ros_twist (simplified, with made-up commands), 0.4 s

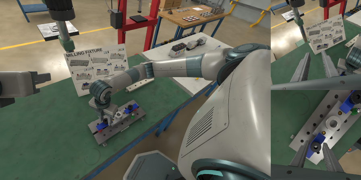R 480 32 955, 0 0 -100, -99 -17 0, 42. L 594 164 1316, 50 -61 -61, -77 -64 0, 35. Camera 220 255 1603, 29 -60 -75, -84 -54 10

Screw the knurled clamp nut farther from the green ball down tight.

right_twist: {linear: {x: -0.001, y: 0.002, z: 0.000}, angular: {x: 0.00, y: -0.01, z: 1.31}}
right_gripper: {position: 0.042}
left_twist: {linear: {x: 0.000, y: 0.000, z: 0.000}, angular: {x: 0.00, y: 0.00, z: 0.00}}
left_gripper: {position: 0.035}
